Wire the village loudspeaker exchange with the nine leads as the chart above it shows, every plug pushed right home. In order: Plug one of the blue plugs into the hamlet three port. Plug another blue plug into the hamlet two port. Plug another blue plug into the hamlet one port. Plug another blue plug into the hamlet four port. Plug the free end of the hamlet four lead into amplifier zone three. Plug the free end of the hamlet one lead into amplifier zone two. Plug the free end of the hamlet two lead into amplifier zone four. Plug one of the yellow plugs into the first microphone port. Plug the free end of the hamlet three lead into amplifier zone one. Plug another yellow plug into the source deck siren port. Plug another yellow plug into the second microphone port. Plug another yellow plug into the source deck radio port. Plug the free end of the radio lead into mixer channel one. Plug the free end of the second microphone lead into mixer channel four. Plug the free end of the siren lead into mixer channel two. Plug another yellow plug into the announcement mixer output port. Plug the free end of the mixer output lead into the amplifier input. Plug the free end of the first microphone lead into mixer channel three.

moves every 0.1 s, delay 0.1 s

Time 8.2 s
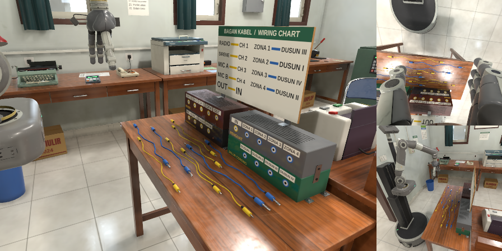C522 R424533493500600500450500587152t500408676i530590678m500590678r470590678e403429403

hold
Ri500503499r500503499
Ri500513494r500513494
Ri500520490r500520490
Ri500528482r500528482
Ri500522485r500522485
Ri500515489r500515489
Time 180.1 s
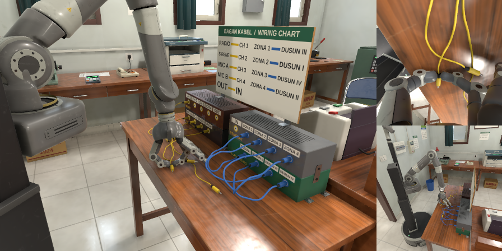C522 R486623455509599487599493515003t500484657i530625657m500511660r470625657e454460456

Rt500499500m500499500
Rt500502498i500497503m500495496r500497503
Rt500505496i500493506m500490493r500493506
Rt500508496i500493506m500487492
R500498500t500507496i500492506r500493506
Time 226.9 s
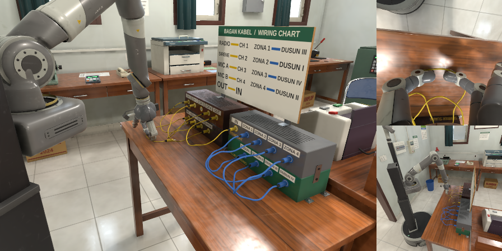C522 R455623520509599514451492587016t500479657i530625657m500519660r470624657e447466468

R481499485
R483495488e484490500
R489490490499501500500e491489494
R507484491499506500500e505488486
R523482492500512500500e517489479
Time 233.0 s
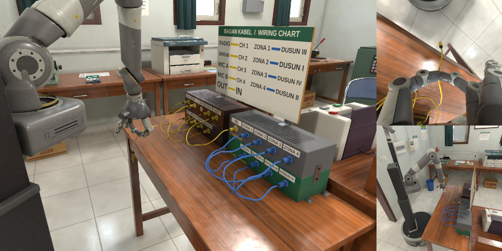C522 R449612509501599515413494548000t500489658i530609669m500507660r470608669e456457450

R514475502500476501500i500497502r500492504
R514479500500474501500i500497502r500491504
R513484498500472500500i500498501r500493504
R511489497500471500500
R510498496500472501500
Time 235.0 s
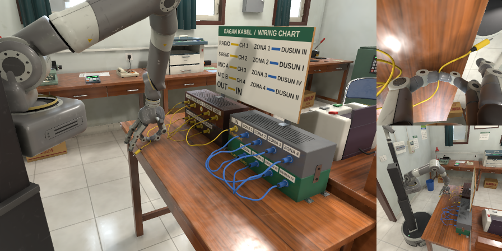C522 R459622508487599509412493453000t500489658i530595676m500507660r470595676e481480438

R505486503500495500500
R509482505500490500500
R512482505500485500500
R515484505500479500500
R517489504500474500500
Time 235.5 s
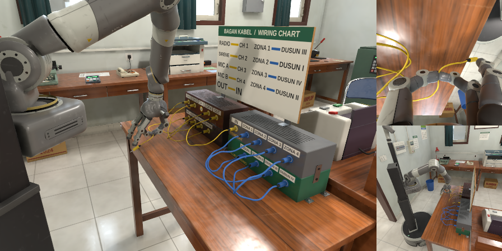C522 R462615510486599507420493441000t500489658i530594676m500507660r470595676e482478435

R512501502500476500500
R505513500500482500500
R497518499500490500500
R493517499
R492514500500501500500
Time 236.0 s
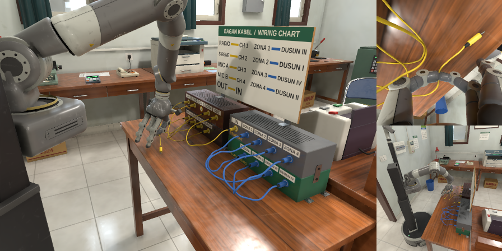C522 R466618510484599501447493415000t500489658i530594676m500507660r470595676e485485436

R493511501
R495507501500501499500
R496505500
hold
R499503500502501500500
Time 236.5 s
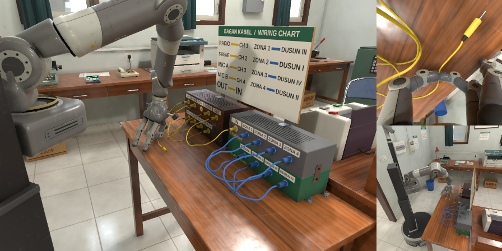C522 R464622510485599499447491416000t500489658i530597675m500507660r470595676e484487439

hold
hold
hold
hold
Rt500505496i500504498m500491494r500507497
Rt500497499i500506497m500502498r500517491
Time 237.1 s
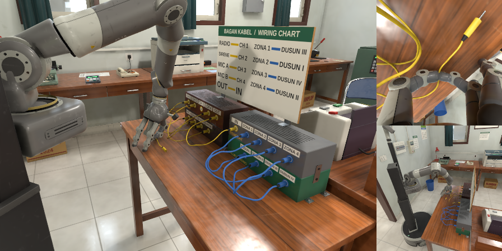C522 R464622511484599499447491416000t500489658i530597675m500507660r470595676e484487439

Rt500491500i500519489m500510500r500527483
Rt500490500i500523485m500512500r500522485
Rt500491501i500521484m500511501r500515489
Rt500495500i500512490m500506501r500507494
Rt500498500i500505496m500501500
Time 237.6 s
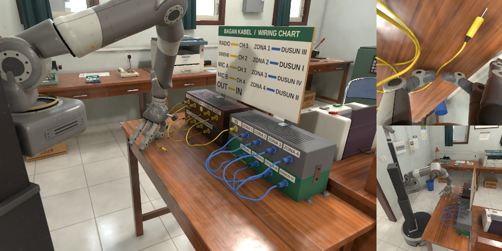C522 R464623510484599501446492416014t500480658i530620661m500518660r470622660e485487438

R500499500500501500500m500499500
R499491498500505500500t500501500r500502498e501494493
R497482495500510500500
R496477490500518500500
R496477487500526500500
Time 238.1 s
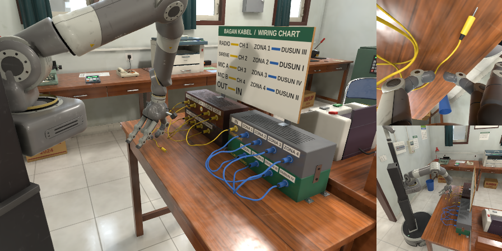C522 R463618510485599503439493421016t500479658i530624658m500519660r470623659e484484436

R496480488500527500500
R497485490500523500500
R498491493500515500500
R499496496500507501500
hold
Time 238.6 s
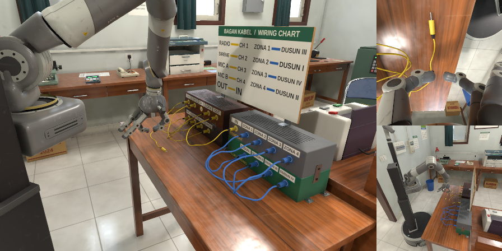C522 R461609504488599509412494453016t500480658i530624658m500519660r470623659e479470429

hold
hold
R494490494500513500500
R489481488500526500500
R489478486500529499500
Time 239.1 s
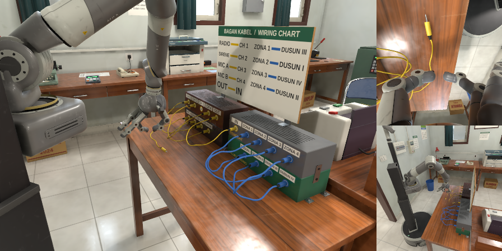C522 R460607503488599510408492462016t500480658i530624658m500519660r470623659e478467428

R491480488500529500500e476471493
R494483490500529501500e476474494
R496485490500529500500e474476497
R498486492500529500500e474478499
R500488494500530501500
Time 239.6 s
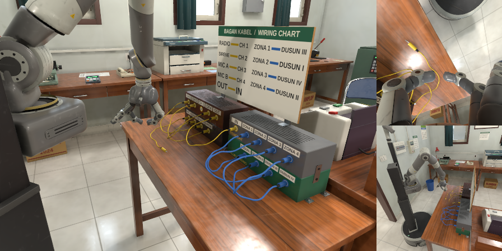C522 R456597496496599515402493518016t500480658i530624658m500519660r470623659e463451425

R503490494499530500500
R504492495499529500500
R505494496500529500500
R507496497500529500500
R508497497500529500500
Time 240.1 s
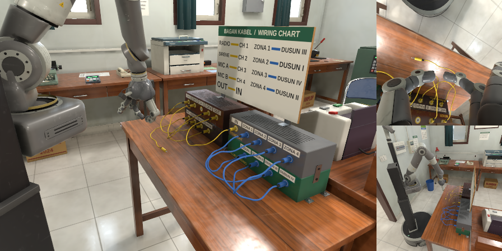C522 R458591493505599515432493573016t500480658i530624658m500519660r470623659e447441429

R509499498500529500500
R510501498500529500500
R511503499500529500500
R511506500499529500500
R510509499499529499500e497506517
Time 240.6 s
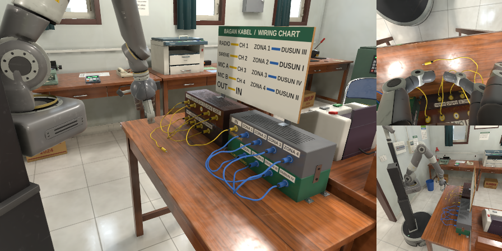C522 R463592492511599511477492597016t500480658i530624658m500519660r470623659e442440434

R511512500500529499500e498507519
R511514500500529500500e499509521
R510516500500529500500e500511522
R509518499500529499500e501513523
R508520499500529499500e501514524
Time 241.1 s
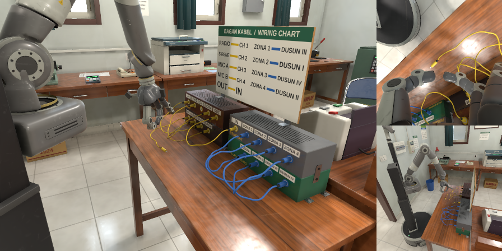C522 R470600491515599501538493592016t500480658i530624658m500519660r470623659e442446447

R508521499500529500500
R507520499500526500500
R505518498500522499500
R503514498500516499500
R502509500500510500500
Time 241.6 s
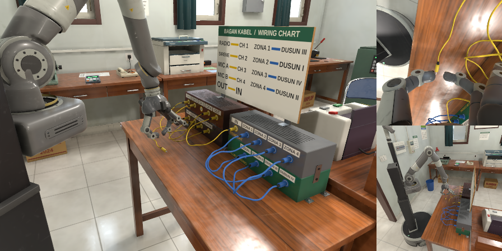C522 R473611491514599493578493563016t500480658i530624658m500519660r470623659e444454457

R501504499500505500500
R501501499500502500500
hold
hold
R500511499
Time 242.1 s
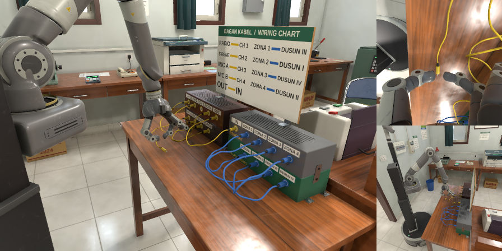C522 R474612490513599492582493557016t500480658i530624658m500519660r470623659e444455458

R500521498501499499500
R500523499
R500518500
R500513500
R500509500
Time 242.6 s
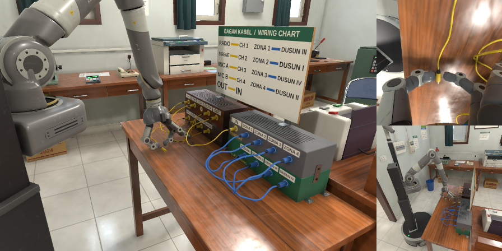C522 R474622490514599493581493558016t500480658i530624658m500519660r470623659e445462465

hold
R500501500
R500501500
Rt500499501
R500501500
hold
Rt500503501m500496500r500502498
Rt500504501m500495500
hold
